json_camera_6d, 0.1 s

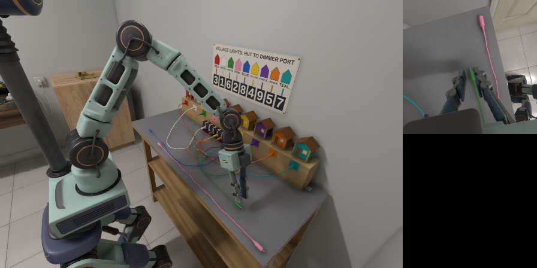R 142 217 662, 19 95 27, -78 31 -55, 21. Base. Camera 598, 2 -85 -53
{"arm": {"position": [0.142, 0.217, 0.662], "rotation": [0.603, 0.102, -0.792, -0.775, 0.310, -0.550], "gripper": 0.021}, "base": [0.000, 0.000, 0.000]}

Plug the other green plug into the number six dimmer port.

{"arm": {"position": [0.140, 0.220, 0.666], "rotation": [0.609, 0.099, -0.787, -0.769, 0.314, -0.556], "gripper": 0.021}, "base": [0.000, 0.000, 0.000]}
